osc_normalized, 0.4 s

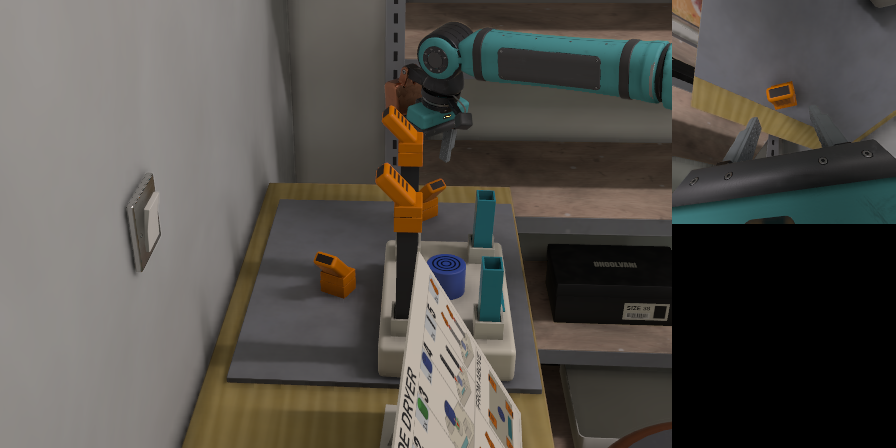R 507 -432 135, 8 -15 -99, 88 48 0, 68. Base. Camera 892 1083 873, -12 -86 -49, -99 15 -2

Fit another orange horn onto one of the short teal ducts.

[0.000, 0.009, -0.234, -0.012, -0.006, 0.014, -0.23, 0.000, 0.000, 0.000]
